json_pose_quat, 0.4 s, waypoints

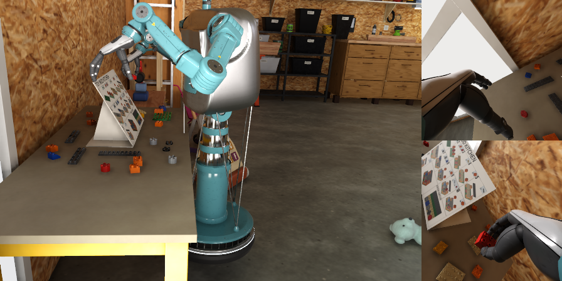R 333 -424 938, 0 -1 -100, 96 28 -1, 26, tips 14 26 124, 22 66 126, 4 67 125. L 501 328 1041, 0 0 -100, -100 -8 0, 96, tips 15 12 123, 21 -106 124, 4 -106 125. Base. Camera 612 1556 1223, -34 -89 -31, -94 34 5
{"right": {"position": [0.333, -0.424, 0.938], "rotation": [0.004, 0.602, 0.799, -0.007], "gripper": 0.026, "thumb": [0.014, 0.026, 0.124], "index": [0.022, 0.066, 0.126], "middle": [0.004, 0.067, 0.125]}, "left": {"position": [0.501, 0.328, 1.041], "rotation": [0.002, -0.735, 0.678, 0.000], "gripper": 0.096, "thumb": [0.015, 0.012, 0.123], "index": [0.021, -0.106, 0.124], "middle": [0.004, -0.106, 0.125]}, "base": [0.000, 0.000, 0.000]}

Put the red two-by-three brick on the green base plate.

{"right": {"position": [0.266, -0.389, 0.874], "rotation": [0.001, 0.413, 0.911, -0.007], "gripper": 0.011, "thumb": [0.016, 0.049, 0.117], "index": [0.020, 0.050, 0.120], "middle": [0.004, 0.058, 0.122]}}
